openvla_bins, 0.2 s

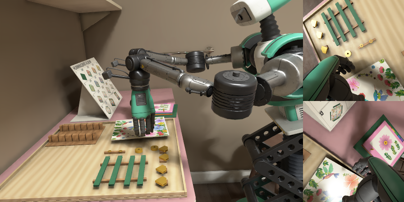R -59 23 1093, 4 91 -42, 7 42 91, 70, tips 15 4 124, 21 89 126, 4 90 126, -13 90 122, -27 90 109. L -48 75 900, -3 57 82, -14 -81 56, 69, tips 15 -4 124, 21 -89 125, 4 -89 126, -13 -90 121, -28 -91 108. Base. Camera 385, -7 -96 -26

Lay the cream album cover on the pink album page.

130 146 128 128 128 128 187 128 128 128 128 128 128 128 128 128 128 128 128 128 128 128 128 138 133 128 128 128 184 128 128 128 128 128 128 128 128 128 128 128 128 128 128 128 128 128 128
